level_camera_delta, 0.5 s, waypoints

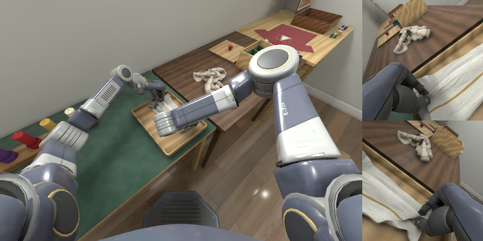R 23 533 353, 0 99 16, 68 -12 72, 0, tips 15 37 125, 17 51 125, 7 45 63, -10 43 56, -22 42 51. L -104 533 510, 16 99 -3, -83 12 -55, 0, tips 15 -38 125, 17 -51 126, 7 -45 63, -10 -43 56, -22 -42 51. Base. Head 0 55. Camera 557, 0 82 57, 100 0 0

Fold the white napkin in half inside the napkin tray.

R500497500500500500526t500480500i498525500m500499508r500497509l501498509 L500497500500500500526t500521499i498473500m499501511r500502507l501503508 B500500500
